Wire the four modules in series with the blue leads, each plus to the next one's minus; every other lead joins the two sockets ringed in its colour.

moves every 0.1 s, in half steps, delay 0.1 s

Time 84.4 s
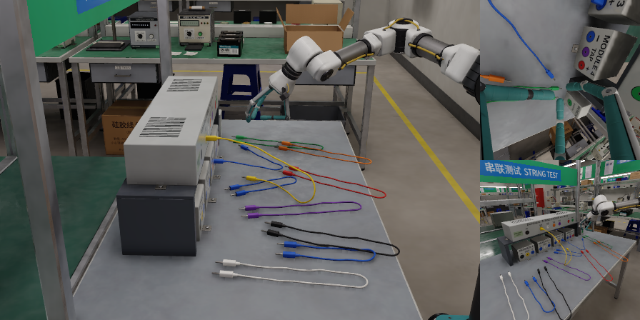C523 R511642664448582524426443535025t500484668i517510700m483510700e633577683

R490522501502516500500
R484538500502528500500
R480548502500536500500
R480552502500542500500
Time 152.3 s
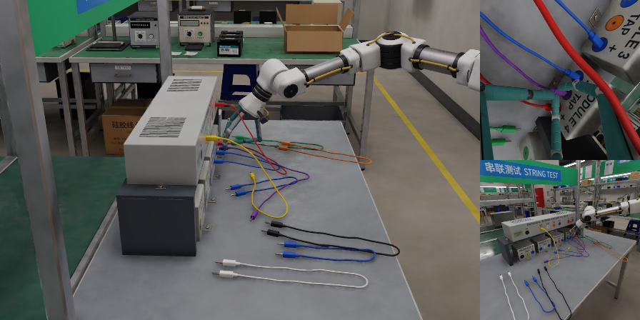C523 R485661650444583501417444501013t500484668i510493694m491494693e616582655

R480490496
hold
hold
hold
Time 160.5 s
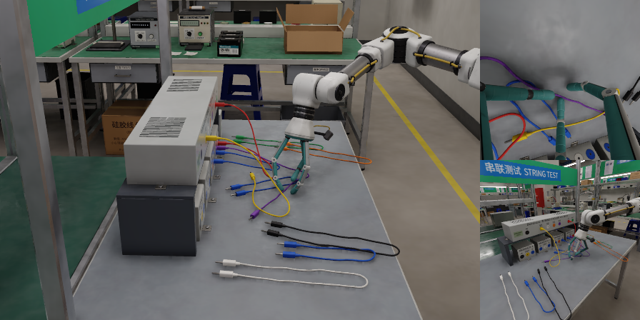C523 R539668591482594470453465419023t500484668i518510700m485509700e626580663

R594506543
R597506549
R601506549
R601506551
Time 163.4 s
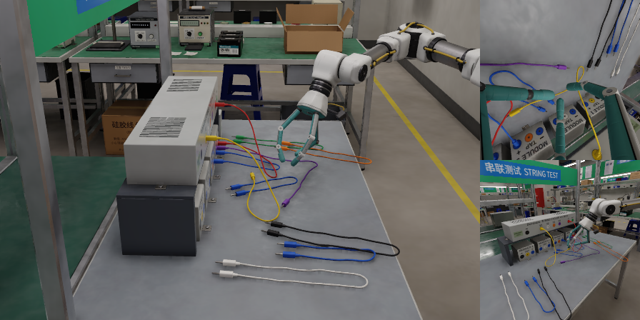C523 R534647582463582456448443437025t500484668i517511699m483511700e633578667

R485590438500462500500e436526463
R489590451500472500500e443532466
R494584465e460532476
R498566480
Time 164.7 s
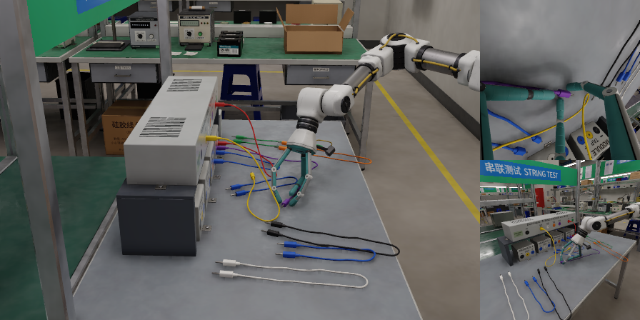C523 R532669571473582449461443428016t500484668i512507697m488508698e623585661

Ri488494495m511492495
hold
R502500500i489497496
Ri490499497m511496496
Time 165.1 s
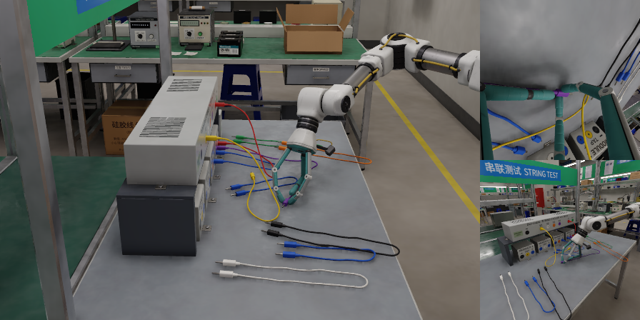C523 R532669571473582449461442428012t500484668i510502696m490504697e623584661

hold
hold
R505488509
R508474523
R510450541500506500500
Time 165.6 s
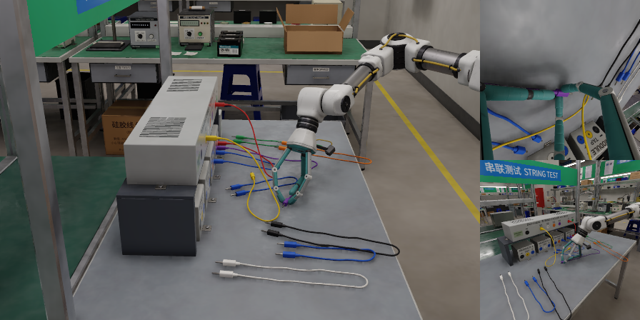C523 R532669572473582449461443428012t500484668i510502696m490503697e624584662

R512430554500514500500
R515412566500526500500
R512400572500538500500e568472538
R510396570500546500500e567468534
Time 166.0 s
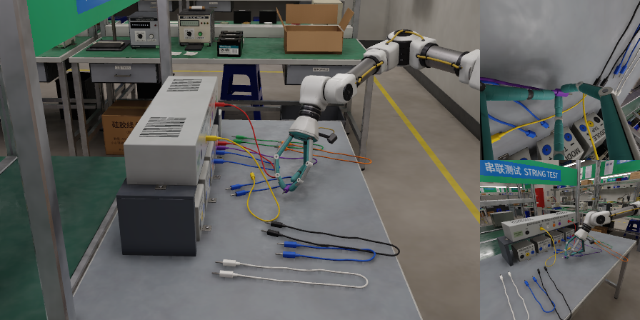C523 R533658581469582452455442431012t500484668i510502696m490503697e633581667

R505398565500550500500
R500402556500552500500
R496406552500554500500
R493408547500554500500
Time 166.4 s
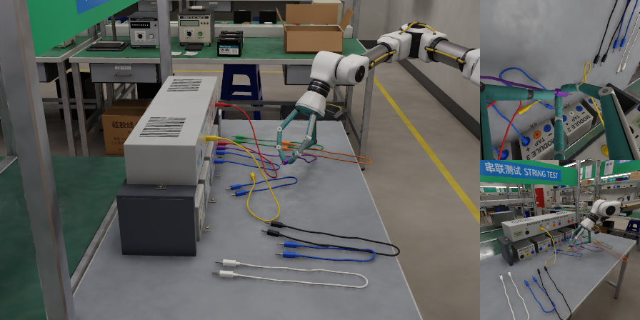C523 R533641593456582463437443448012t500484668i510502696m490503697e641577671

R491408545500554500500
R485410545502552500500
R479412546502552500500
R467418545502552500500e485468488
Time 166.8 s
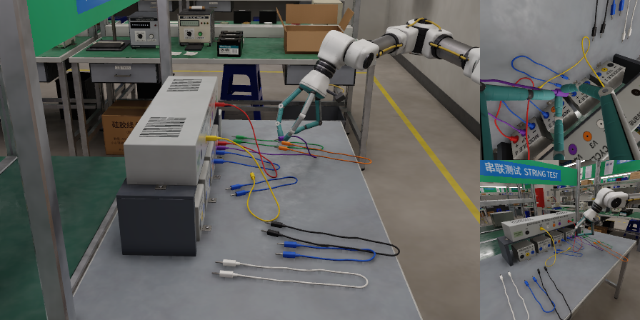C523 R530628601448582477425443467012t500484668i510502696m490503697e643574671

R453424547500554500500e474462481
R428440546500554500500
R407456544500552500500
R385480540502546500500
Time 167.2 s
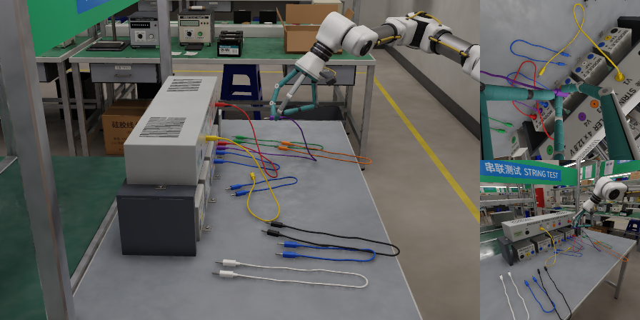C523 R522619609444582491419443487012t500484668i510502696m490503697e636568667

R373500534502536502500e408484440
R383516523502524502500
R402526515
R429526508
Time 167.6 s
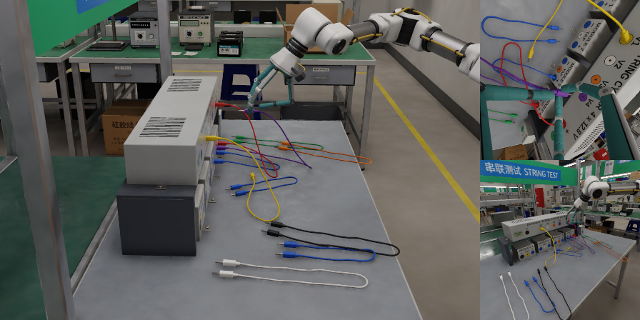C523 R503619615443582501418443502012t500484668i510502696m490503697e623566658

R451522503
R472512499
hold
hold
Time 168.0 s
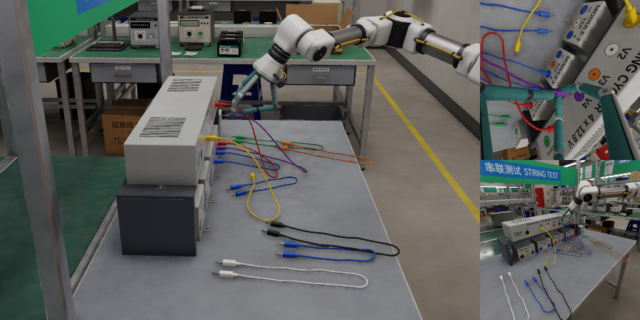C523 R495623616443582503418443503012t500484668i510502696m490503697e619567655

hold
hold
R490496499500502500500
R480496500
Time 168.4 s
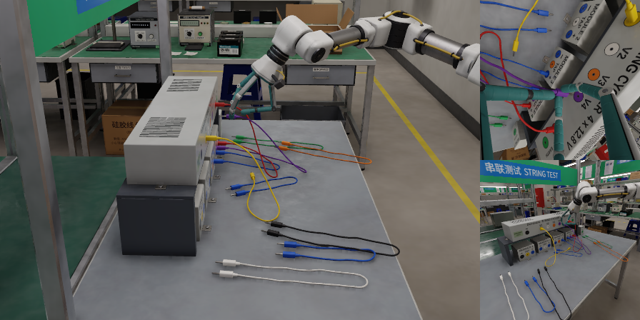C523 R494623616443582503418443503012t500484668i510502696m490503697e619567655

R472496499500504500500
R470498499
R476498497
R480496498
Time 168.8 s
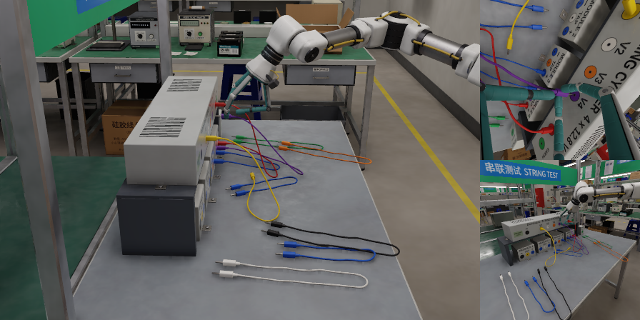C523 R490623616443582503418443504012t500484668i510502696m490503697e615567652

R482496498
R484496498
R488496499
hold
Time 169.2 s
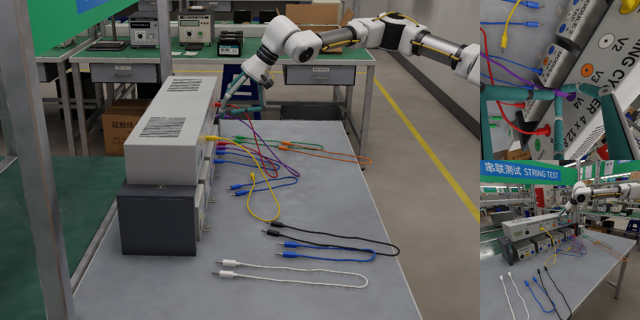C523 R487623616443582504418443505011t500484668i510501696m490502697e613567650

hold
hold
hold
Ri474491488m526491488
hold
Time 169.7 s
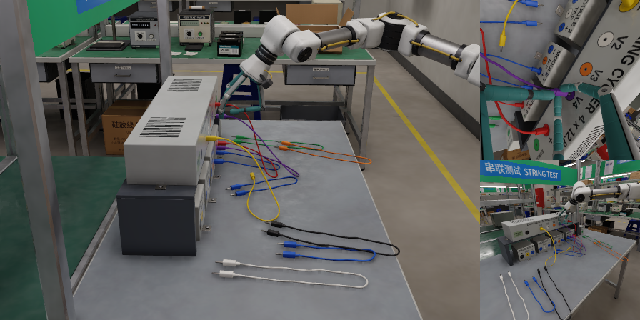C523 R486623616443582504418443505011t500484668i509499695m490499696e613567649

Ri474493488m526492488
Ri475496489m526494488
hold
Ri476496489
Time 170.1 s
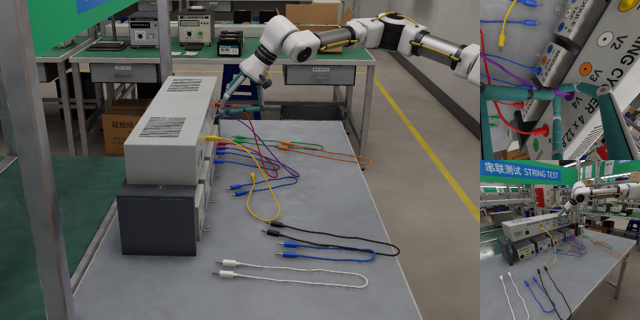C523 R486623616443582504418443505011t500484668i509498695m490498696e613567649

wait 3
R498496498e495496493
R492494497
R482492496
R474490495
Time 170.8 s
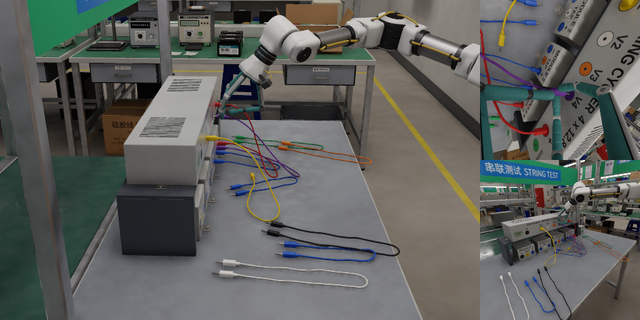C523 R485622616443582504418443505012t500484668i509495694m490496695e612567648

R468490496
R466492498
R474492497
hold
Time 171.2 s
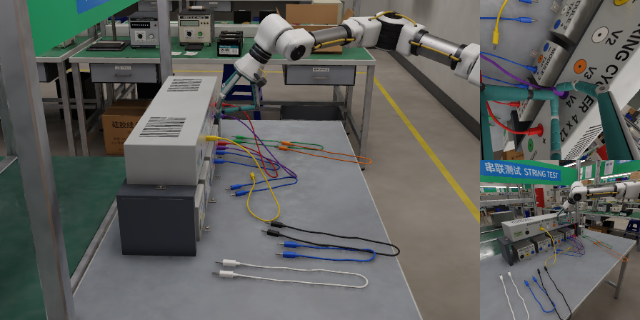C523 R481622616443582504418443505015t500484668i509491692m490491693e609566645

hold
hold
hold
R490496497
R486496498500500502500
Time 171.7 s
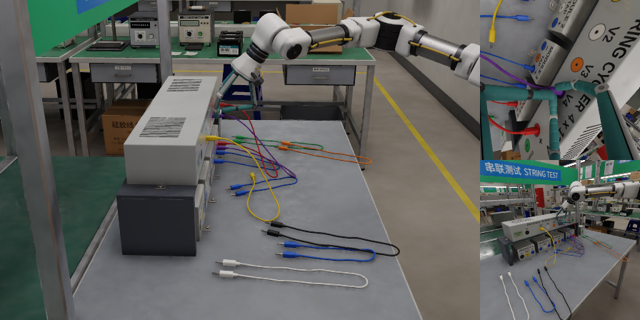C523 R481621616443582504418443505016t500484668i509490692m490490693e609567644

hold
hold
R488496497
R490496497
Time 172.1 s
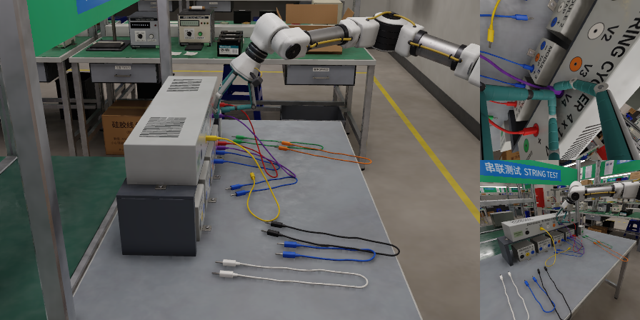C523 R480621616443582504418443505018t500484668i509488691m490488692e608567644

hold
hold
R502500496
R511502495
R521504496
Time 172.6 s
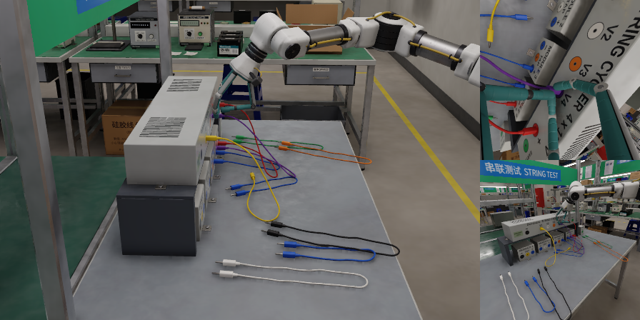C523 R480621616443582504418443505018t500484668i508488691m490488692e609567644

R525504497500500502500
R523504496
hold
hold
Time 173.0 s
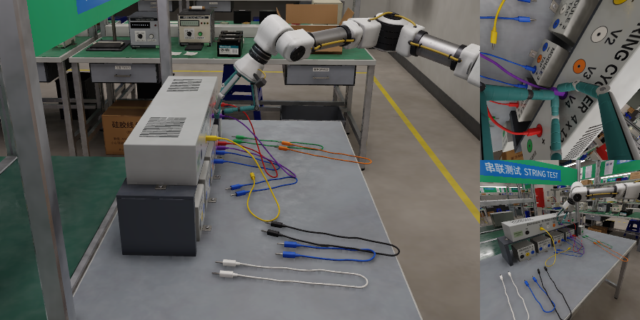C523 R483622616442582504418442505011t500484668i509497694m490496695e611567647

hold
hold
Ri508505500m494505500
Ri512507498m488507498
Ri511505496m489505496
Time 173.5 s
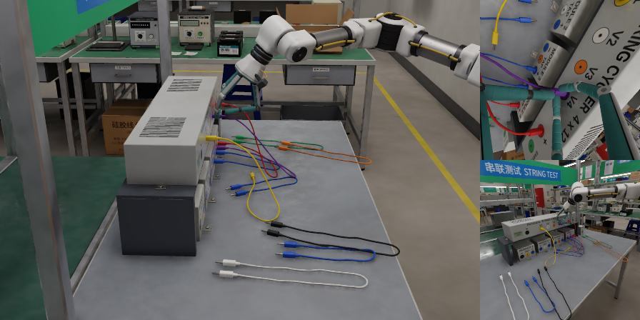C523 R483623616442582504418442505013t500484668i511500694m488500695e611567647

Ri512507500m487507499
Ri502505505m498505504
Ri495503505m504504505
Ri494501505m507502505
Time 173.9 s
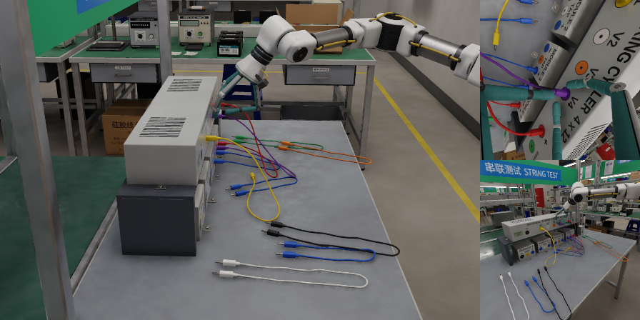C523 R483622616442582504418442505029t500484668i521509696m478508696e611567647

Ri497501503
Rm502501502
Ri500502502
Ri499503503
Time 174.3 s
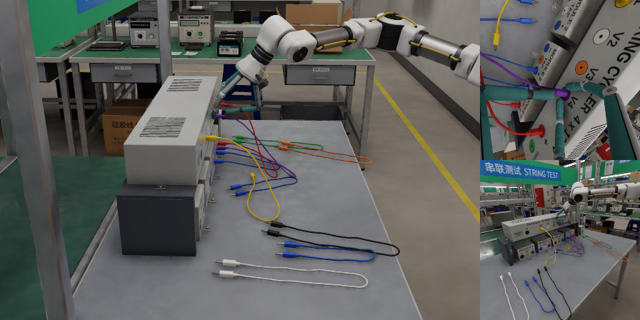C523 R484622616442582503418442505024t500484668i516508701m482510699e611567648

Ri499504503
Ri499505502
Ri500507500
R502496498i501508499
R516482498i502508497e506492505
R535464490i503509497e521480514
R560446466i504506498
